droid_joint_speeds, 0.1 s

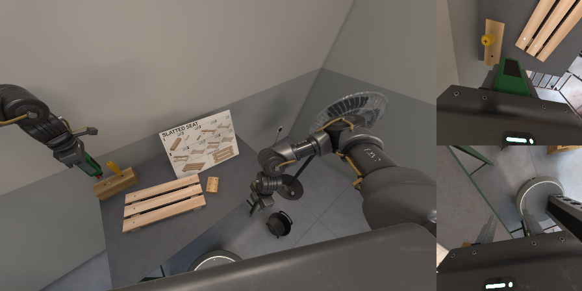R joints 74 35 -116 121 -65 -29 73, 348 -236 82, 0 0 -100, -99 -17 0, 57. L joints 110 48 -125 92 -70 13 66, 536 430 282, -1 -1 -100, -91 -42 1, 42. Torso joints 895. Base. Camera 128 -13 769, 66 -12 -75, -17 -98 0

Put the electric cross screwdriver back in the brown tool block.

[-0.01, 0.00, 0.00, -0.01, 0.01, 0.00, -0.02, 0.49, -0.07, -0.22, -0.34, -0.95, 0.17, 0.41, -0.68, 0.71, 0.004, 0.000, 0.000, 0.00]
